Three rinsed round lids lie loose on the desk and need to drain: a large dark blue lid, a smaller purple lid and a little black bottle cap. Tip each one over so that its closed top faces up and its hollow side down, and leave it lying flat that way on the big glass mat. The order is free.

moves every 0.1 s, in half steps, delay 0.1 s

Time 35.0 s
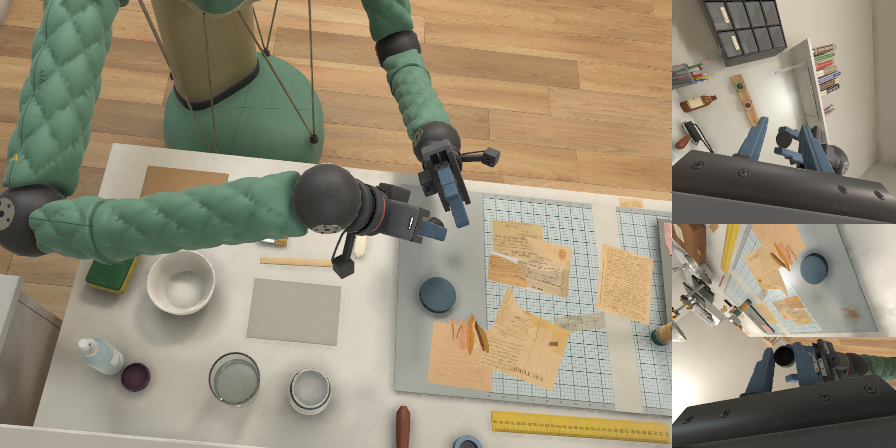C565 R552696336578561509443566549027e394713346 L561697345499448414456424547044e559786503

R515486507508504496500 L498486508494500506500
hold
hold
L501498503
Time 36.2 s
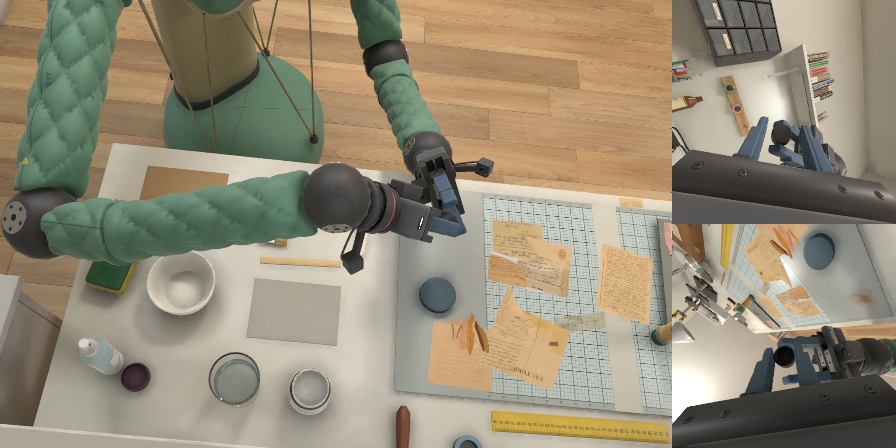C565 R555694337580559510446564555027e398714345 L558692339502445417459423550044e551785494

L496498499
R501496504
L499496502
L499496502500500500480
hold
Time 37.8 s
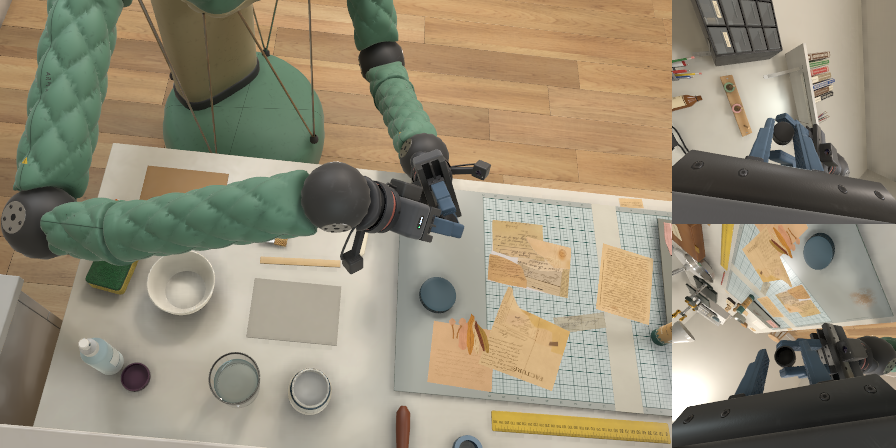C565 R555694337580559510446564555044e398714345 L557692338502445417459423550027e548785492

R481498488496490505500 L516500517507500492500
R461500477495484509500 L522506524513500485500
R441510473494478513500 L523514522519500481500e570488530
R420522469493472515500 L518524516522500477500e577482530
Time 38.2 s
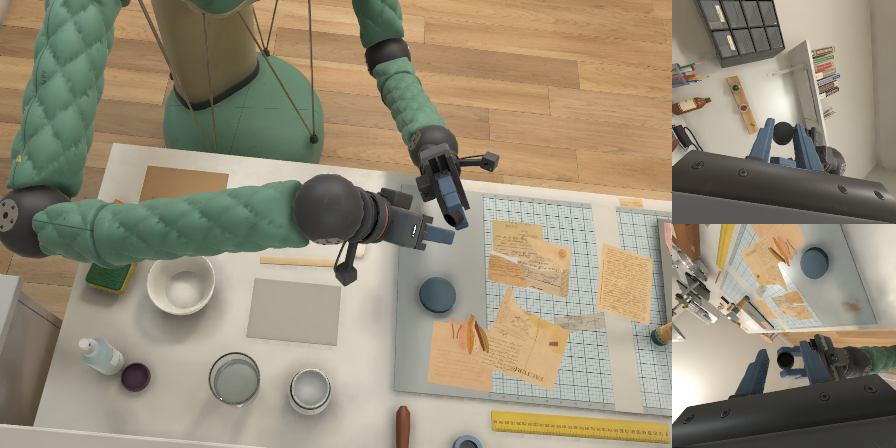C565 R550695333576563516439563548044e396713345 L560693341499451413453423544027e552785496

R409532470493470517500 L512532508522500476500e573478527
R403538468490468518503 L507534504525502474500e569476521
R401540469490468518500 L508536502525500472500e567474519
R401540469492468519505 L510538503525500472500e566472516
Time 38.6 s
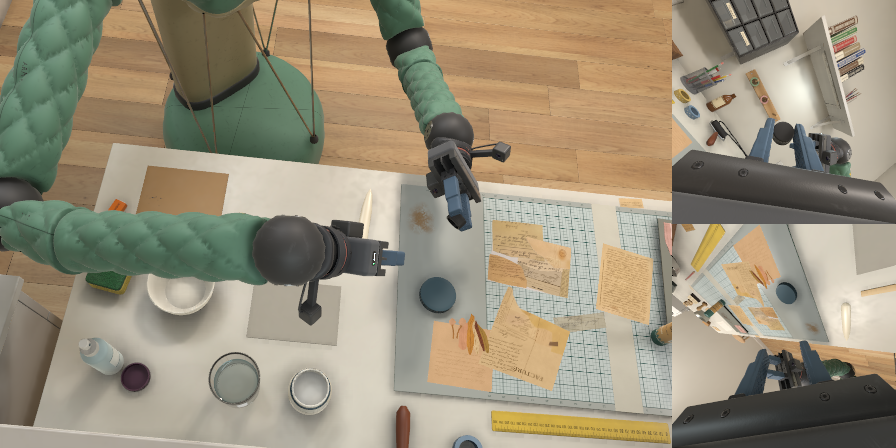C565 R531703326564572527423557529044e385709346 L562700342491467406440426532027e566782502

R399540469492468519500 L510536503525500472500e565470514
R401540469492466519503 L507536504527500473500e563468511
R401540469492466519500 L509538505527500473500e560466510
R399540468492468519503 L511538505525500472500e558462508
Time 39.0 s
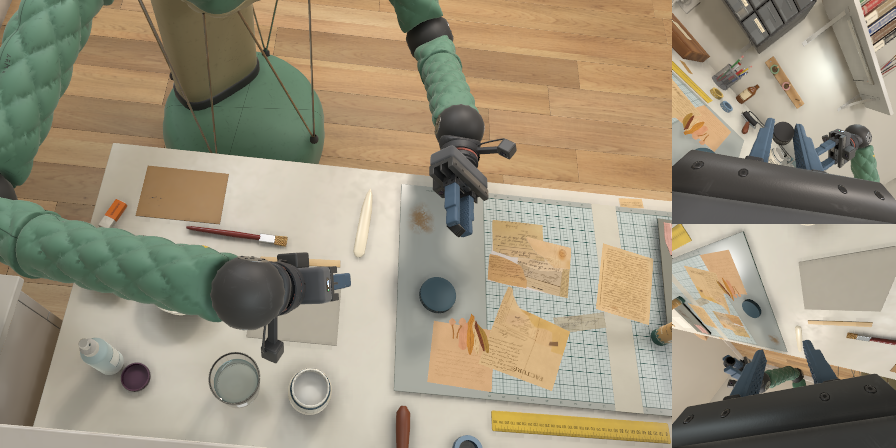C565 R509712319546581536412547506052e375706348 L564709342487488402426435518027e578777506

R401538469490468518500 L509538505525500474500
R397540466490468518500 L511538505525500472500
R401538467492468519500 L511536505525500472500
R400538465492468519505 L511536505527500473500
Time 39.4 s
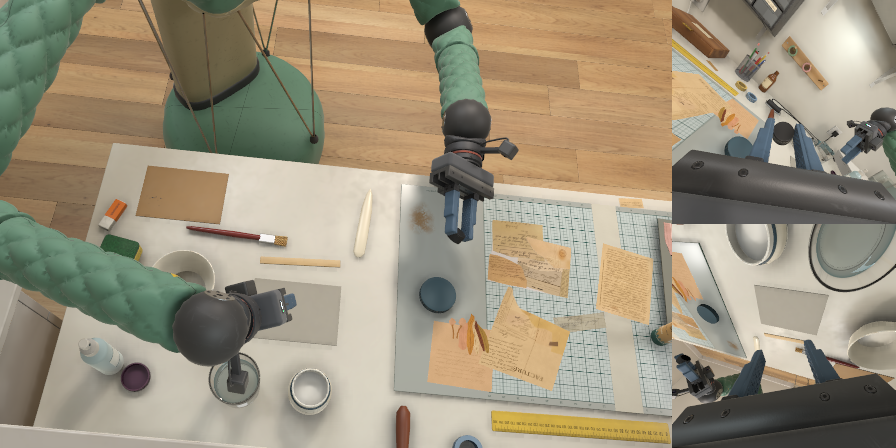C565 R488721312527588539408536483055e367702350 L567718343487508401414449507027e588771508

R398538464490468518500 L512538508527500473500e548458494
R396538463490468518500 L512538508527500473500e547456491
R400538465492468519500 L512538508525500472500e539458489
R398538464492466520500e477472506 L513538506525500472500
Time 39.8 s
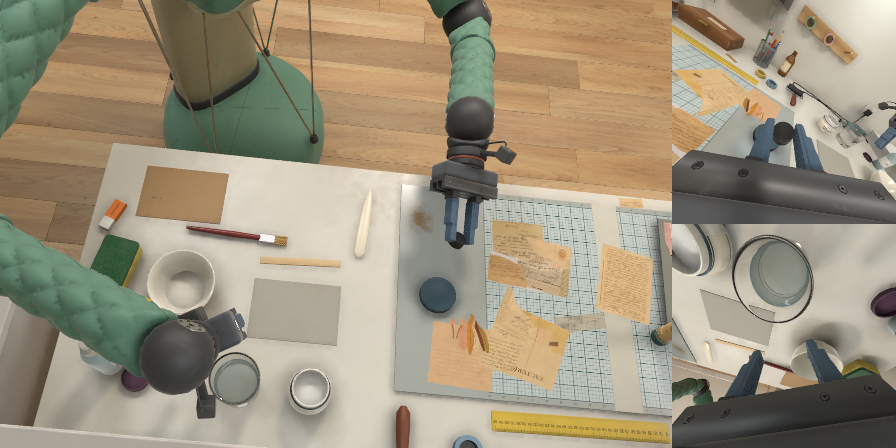C565 R467729304507592538411523460060e360698352 L569726344491529405406466499027e598763509

R398538464490466518500e478466504 L512538508525500472500
R397534462490468518503 L514540509527500473500
R399536462490468518500 L514544509527500475500
R410532466491472516500 L510550507524500476500
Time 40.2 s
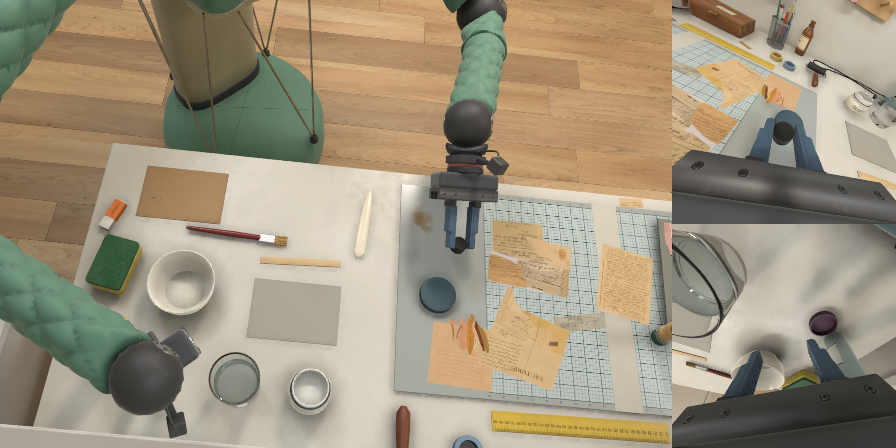C565 R446738296487594532421509439063e353692355 L572735345498547412401486494027e604755507

R425526472493476515500 L505558506519500479500
R449516482495482509500 L503546505513500485500
R477506493 L501522504
R494496500497498501500
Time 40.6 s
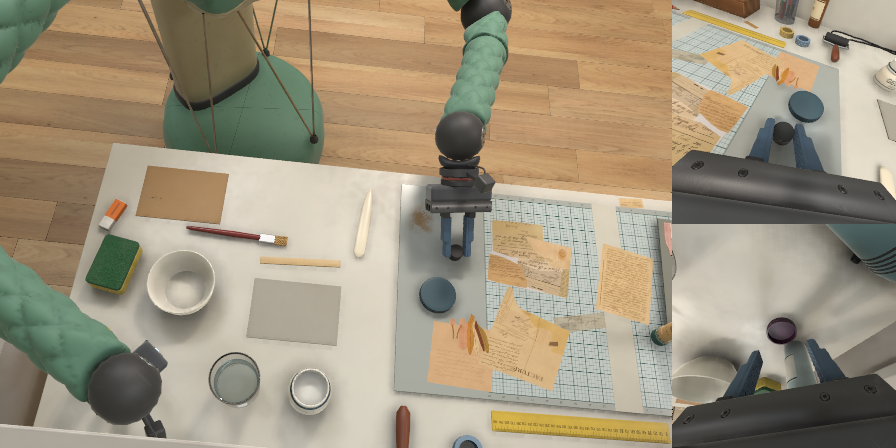C565 R432744290475593525431501427063e348690357 L573746345505557418400500494027e606753505

hold
hold
hold
R503516505 L503506503
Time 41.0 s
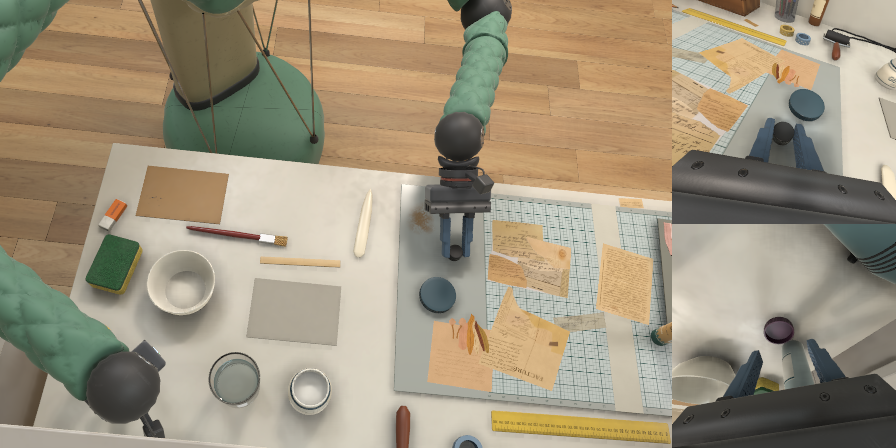C565 R432743290474593524431500427063e348690357 L573746345505557418400500494027e606753505

R505532506 L507512504500498500500
R505536506 L507514504
R503530503 L503510503
R501520503 L499508502
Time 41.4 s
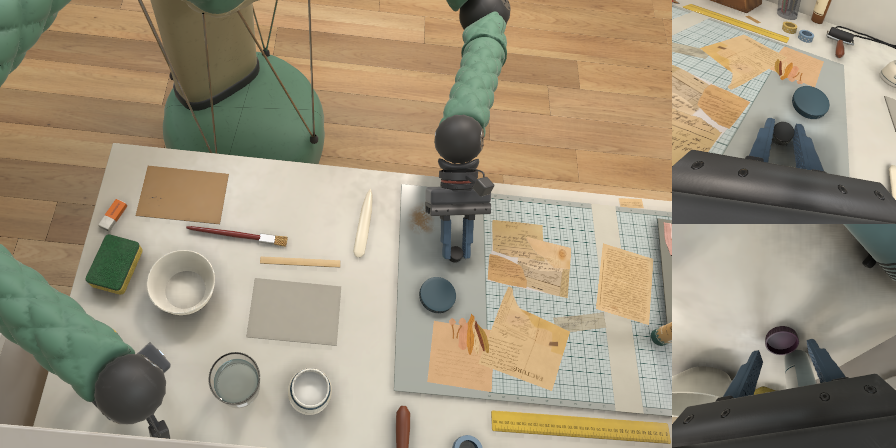C565 R433750291474593524431500427063e348691357 L574749346506558418400500493027e606754506

R499512502 L499504502
hold
hold
R501496504500500500479 L499498502500500500517
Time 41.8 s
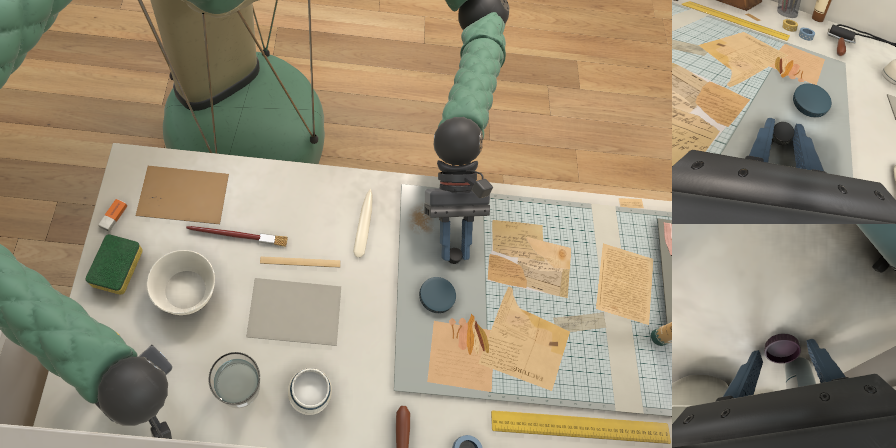C565 R433753290474593524431500427063e349692357 L574750346506558418400500493027e605754507

hold
hold
L501496503
hold
hold
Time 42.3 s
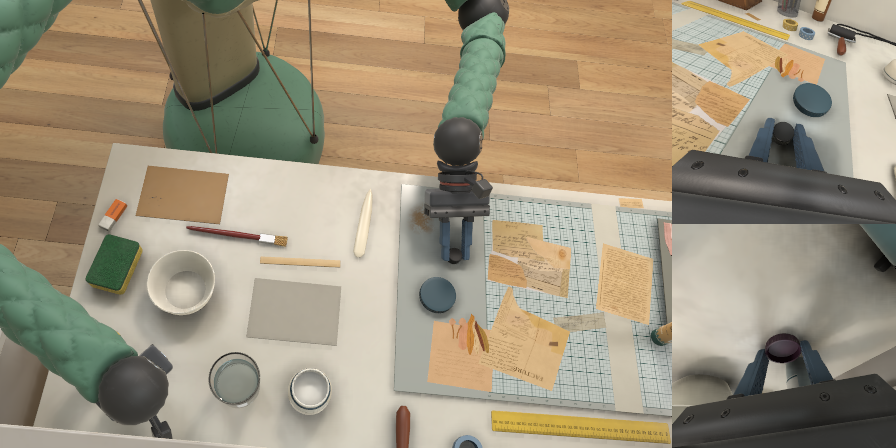C565 R433753291474593524431500427046e349693357 L574750346506558418400500493037e605754506

R502494501 L499492504
R508482496498500493500 L499474504
R515470492495500484500 L497456501499500502500
R528460496491500474500 L490450497504500514500
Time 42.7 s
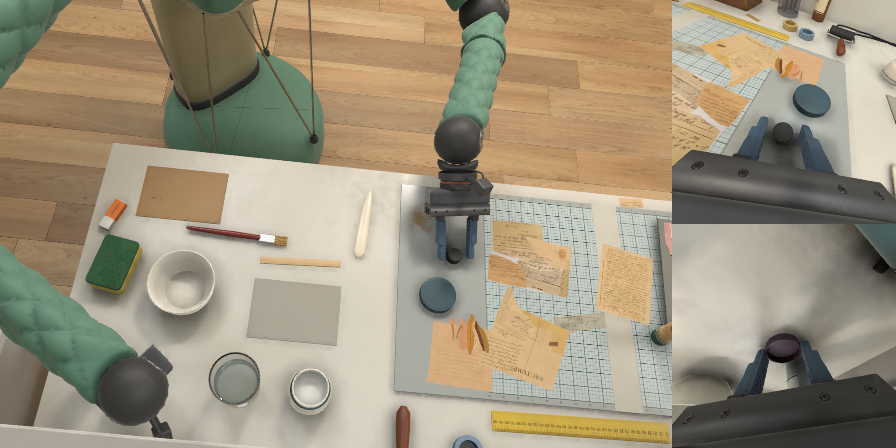C565 R433752290476594524431501427046e349692357 L574748346506558419400500493044e606754506

R542458505489500469500 L479456493509500526500
R561464521486502464500 L474468490513500533500
R572474537487502460500 L472482489514500536503e488490458
R579484550487500460500 L472488489513500538500
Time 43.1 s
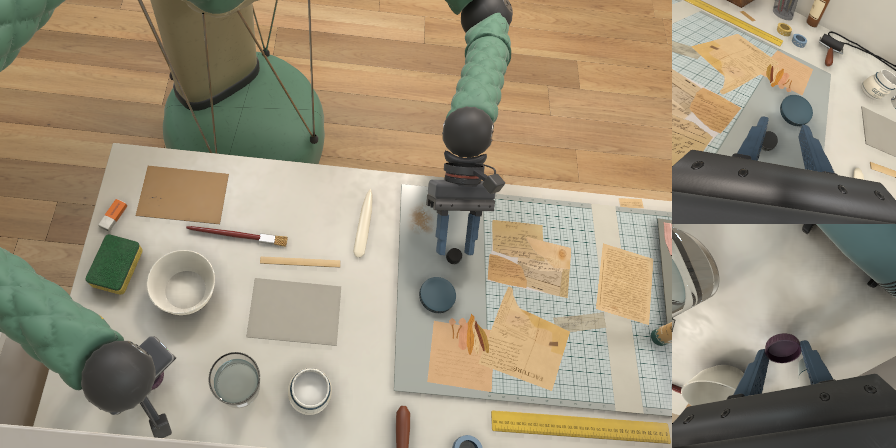C565 R442745291496598517432509427046e344689360 L570740344497562422401485492044e605751500

R583486555485500460500 L470486489513500538503
R585488558485500460500 L470488489513500538500
R586488560486500458500 L468486488513500538503
R588488561488500458500 L470488489515502538500
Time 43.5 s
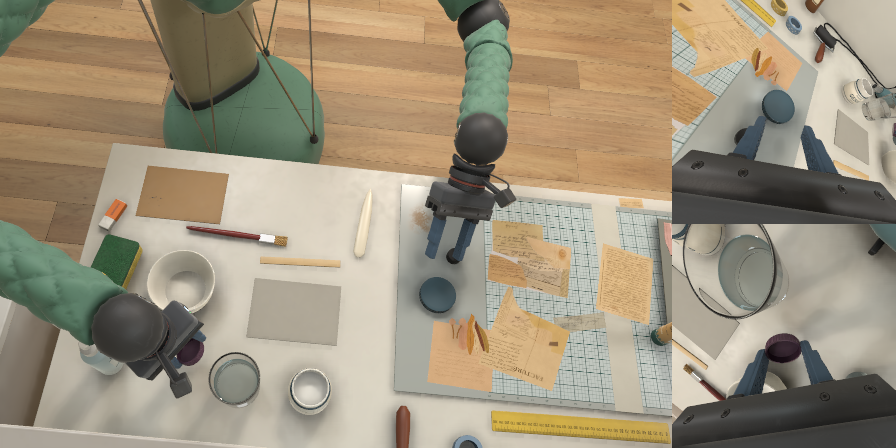C565 R458742301523597507436520426046e338687364 L564738341479566428409460489050e602751494

R586486560487500460500 L470486489515500538503
R586486560487500460500e494502505 L470484489513500538500
R585486562485500460500 L470486489513500538503
R585484562486500458500 L472484489513500538500
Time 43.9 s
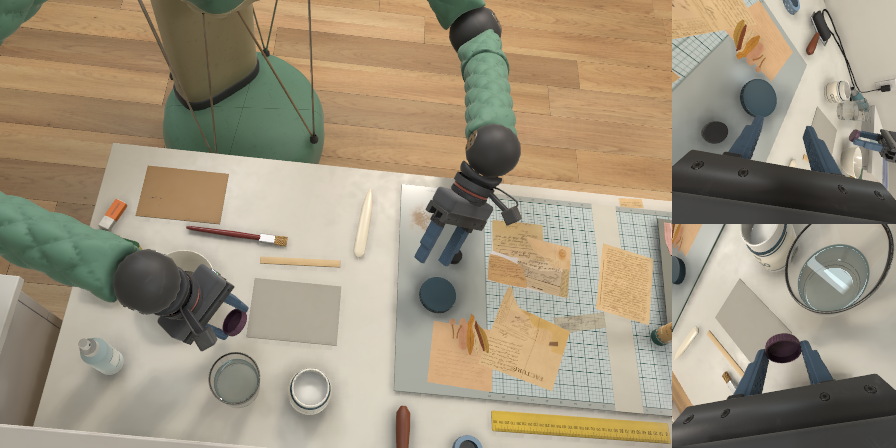C565 R476741313549587498443530423046e334686366 L558736338461565435423438484056e597752488

R585486562486500458500 L470482489513500538503
R584484560486500458500 L470484489513500538500
R585482562485500460500 L470482489513500538500
R583482562487500460500 L472482489513500538500
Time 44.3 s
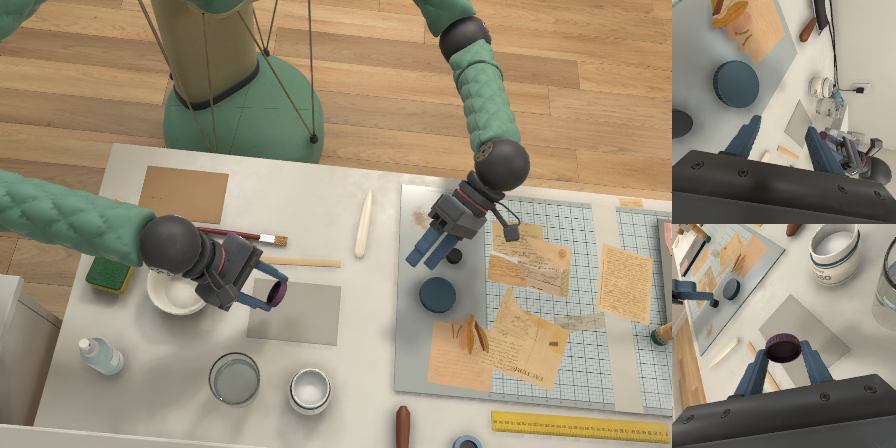C565 R493738325571569490453537420046e334688367 L552733335444559442442422477062e591753482

R583482562487500460500 L470482489513500538500
R585482551487500460500 L464486495513500538500
R584482539487500462500 L456486501512500535500e450524478
R580484519487500467500 L445490510511500531500
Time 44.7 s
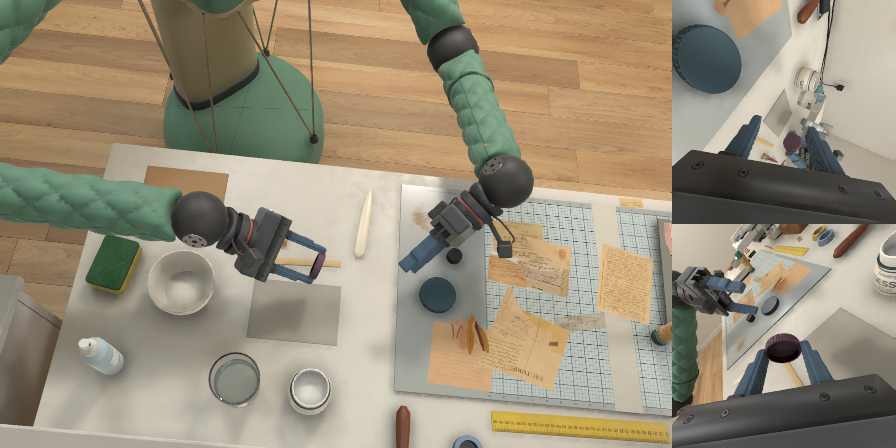C565 R511734336588546485464541416046e339699366 L545730333429547447465412469062e584756478

R568486498489500474500e554584494 L440492517509500526500
R542490492495500484500 L459496517
L487496508501500504500
hold
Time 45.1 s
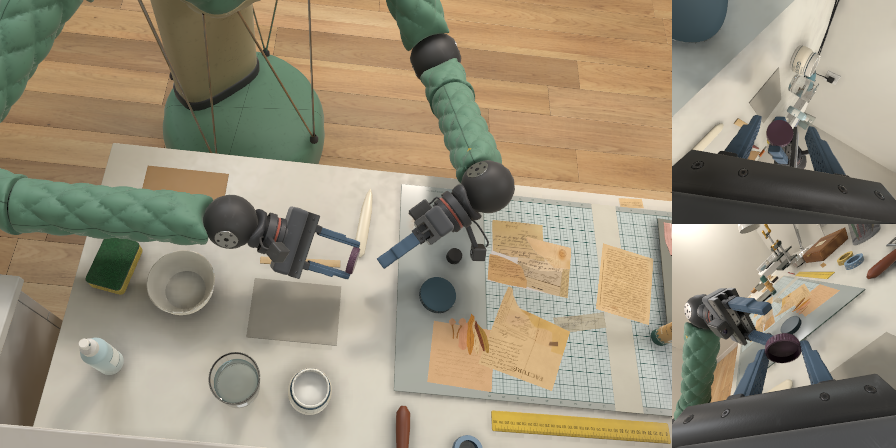C565 R524732337595527483472541413046e348715365 L535730335422537450481409463062e576762477

hold
L499498502
hold
hold
hold
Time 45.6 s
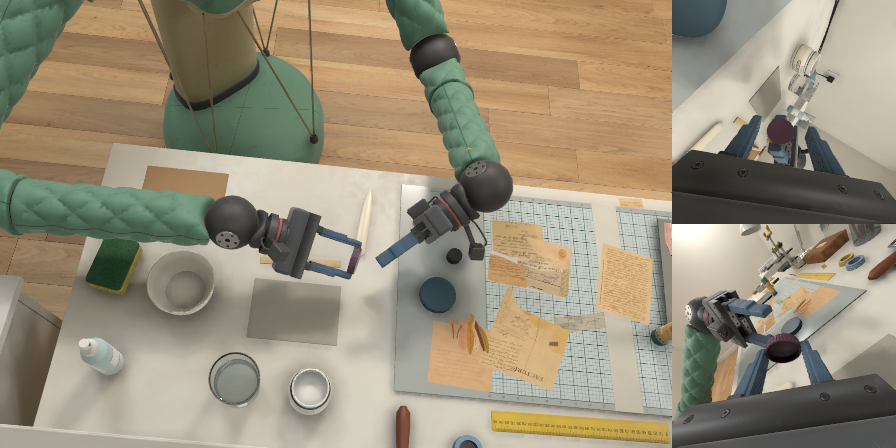C565 R525732337595527483472542413046e348715365 L535730335422537450481409463062e576762478

hold
L479502500
L461508496
L453510496
L467506498500500500500
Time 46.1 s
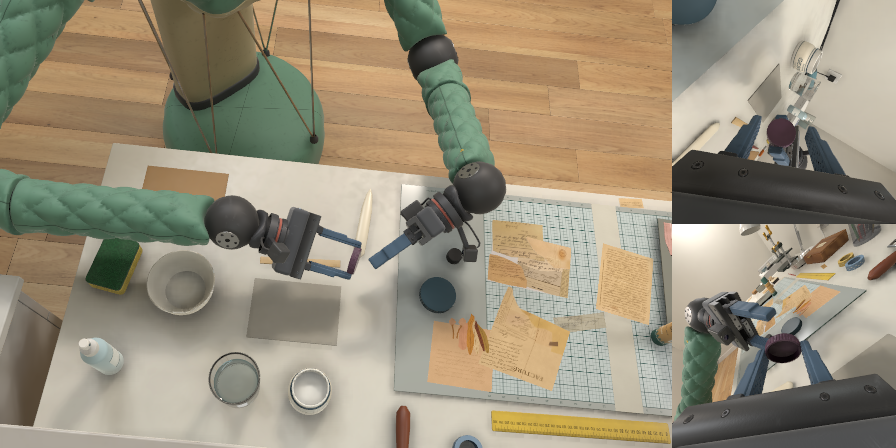C565 R524732337595527482472542413046e348715365 L531731335422537450481409463062e574763477

L477502501
L486498504
L492496506
hold
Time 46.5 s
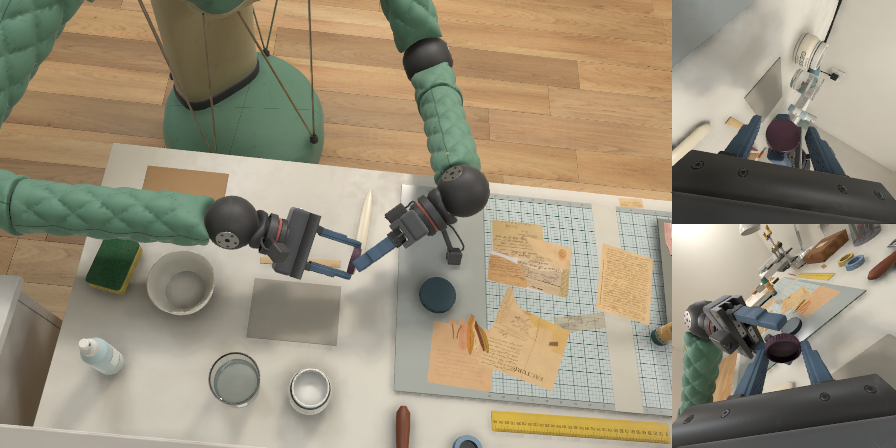C565 R525732337595527483472542413046e348715365 L525732334422537450481409463062e572764477

hold
L501496503500500500480
hold
hold
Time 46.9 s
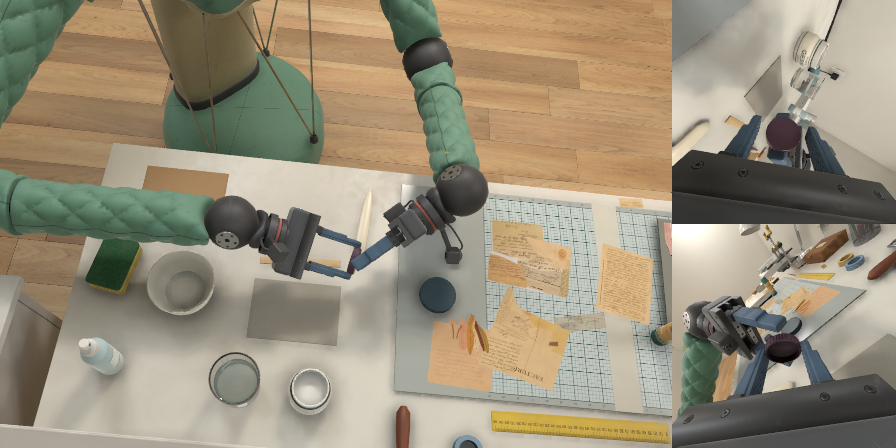C565 R524732337595527482472542413046e348715365 L525732334422537450481409462060e572764477

hold
R501496503498500499516 L499498502
hold
hold
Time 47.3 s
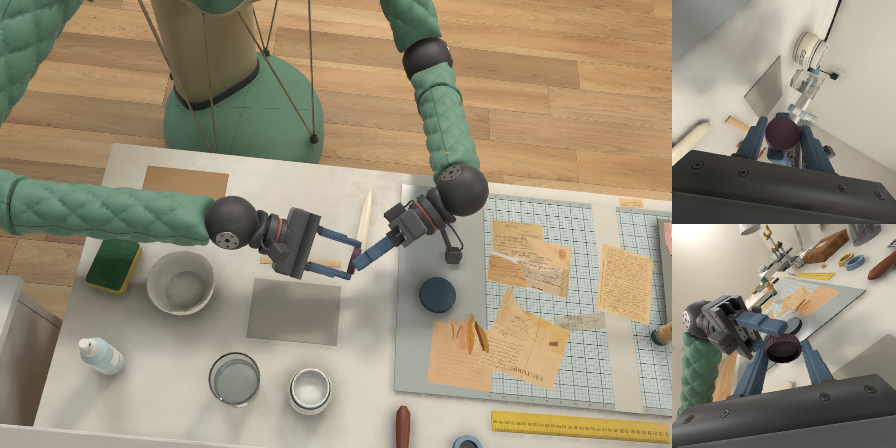C565 R525732337595527483472541413058e348715365 L525732334422537450481409463045e572764477

hold
R498496506 L501496504
R489486509 L510498509498500493500
R476472511500500500519 L520500517494500486500
R461456517 L533500523492500479500
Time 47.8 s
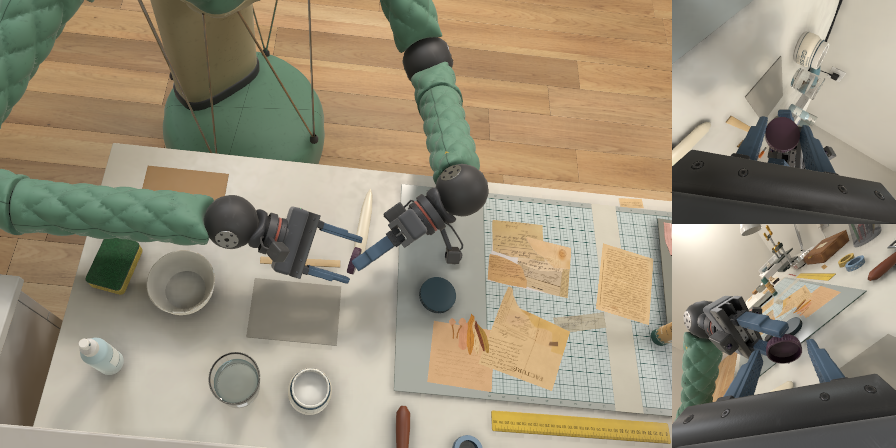C565 R524732337595527482472541413062e347715365 L525733335422538450480409463045e573764477

R454448521500500500538 L542502528490500472500e535488517
R447442523 L547502531489500467500
R443442522 L548506534488500465500
R447446521 L550506534488500465500
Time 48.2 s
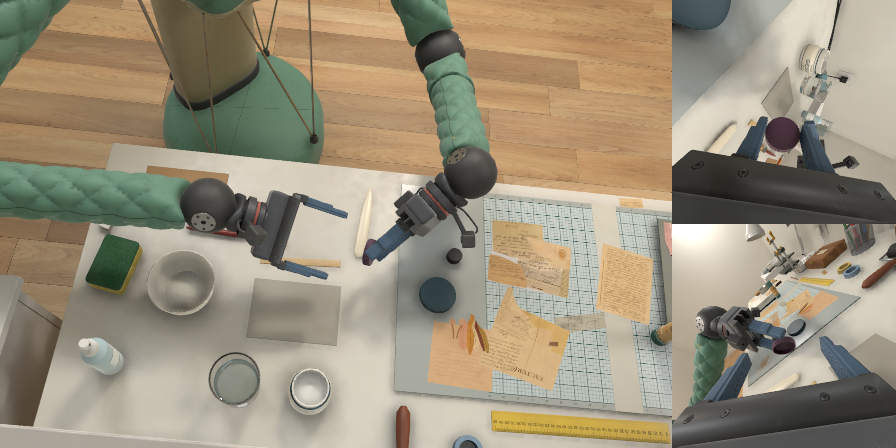C565 R514722341595527482472541413100e338704368 L533734340431549447463413469045e581762482

R461456519 L551504533488500465500
R477474514 L553504533489500463500
L553504533489500463500
L553502533486500464500
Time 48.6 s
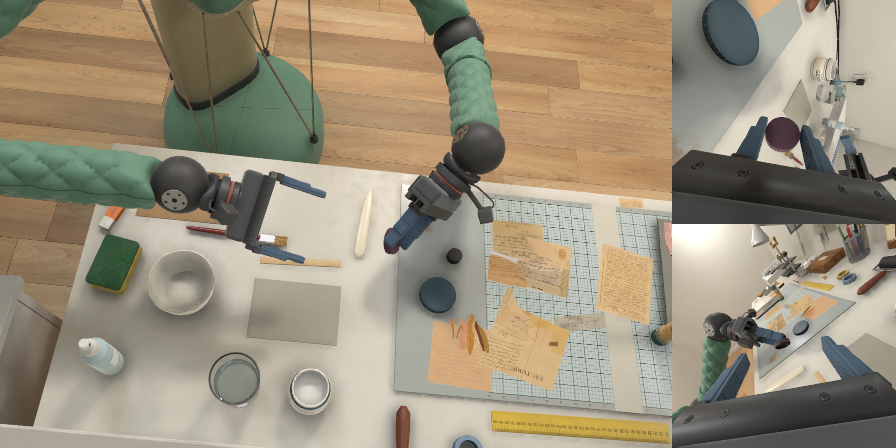C565 R506713344595527482472541413100e329690371 L544735346445560442441423476045e591759490

R501498503 L553502533486500464500
R501496504 L550502534488500465500e533488535
L550502534488500465500e531488535
L551502533488500465500e530488537
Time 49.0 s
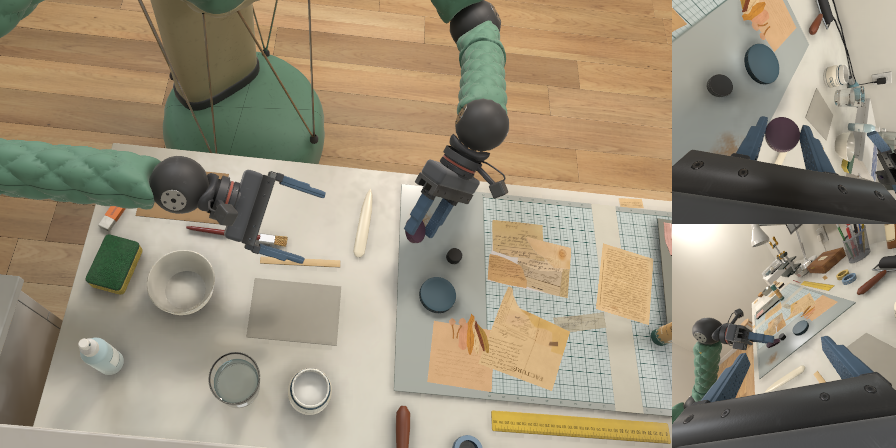C565 R506713344595527482472541413100e329690371 L555736353462567436423439483045e600755499

R499498504 L553500533488500465500
L553500533488500465500
L552500535488500463500
L553500533489500463500
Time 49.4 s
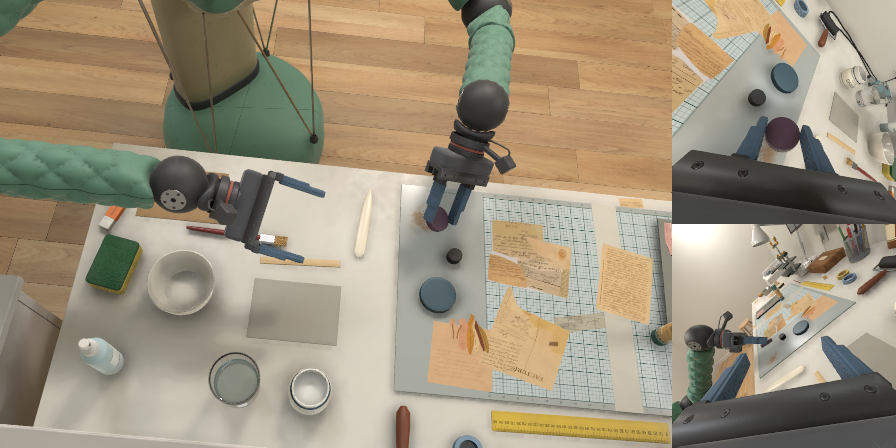C565 R506713344595527483472541413100e329690371 L566737359479568430410459487045e608753508

L553500533486500464500
L547508529486500464500
L540518525488500465500
L526536517491500470500
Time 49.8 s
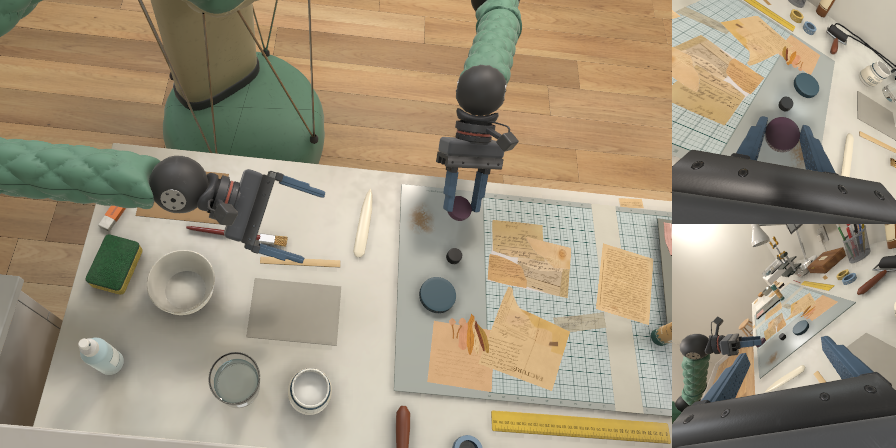C565 R506713344595527483472541413100e329690371 L576738366497565424402483490045e613750519

L512546508493500477500
L505532504493498487500
hold
hold
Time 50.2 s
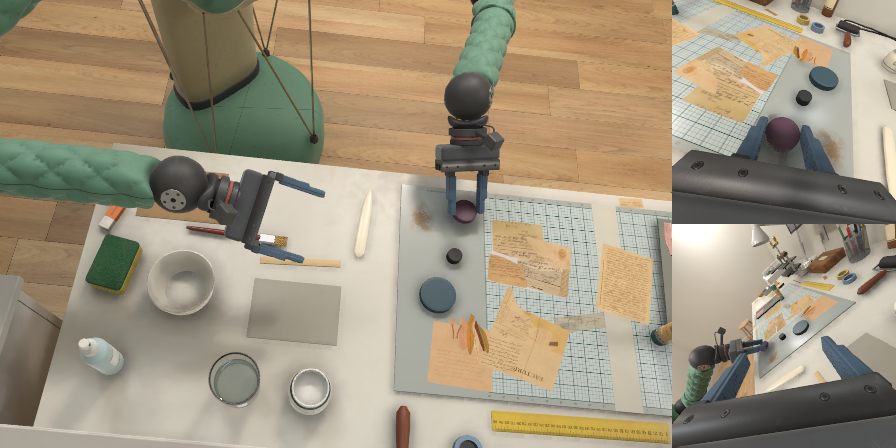C565 R506714344595527483472541413100e329690371 L580746367508560420401500490045e613753525

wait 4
L501496503
hold
hold
L499496502
hold
L499500502
L499510502
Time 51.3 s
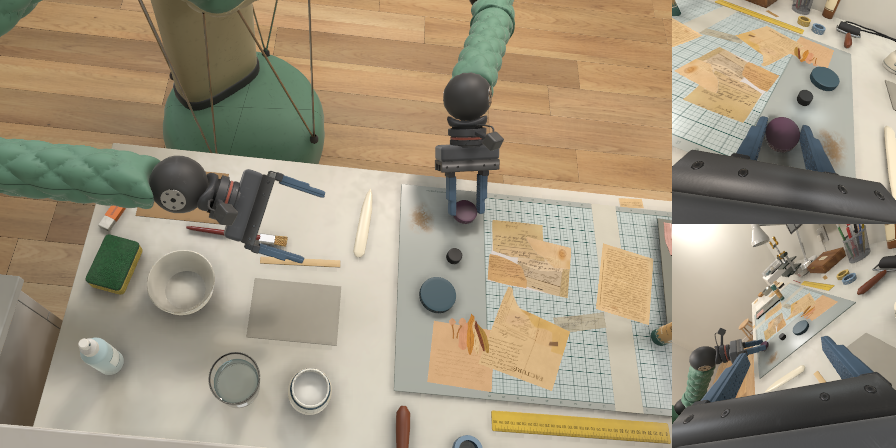C565 R506713344595527483472541413100e329690371 L580746368508559420401500490045e613753525

L499514502501502498500
L499514502
L501510503
L499508502
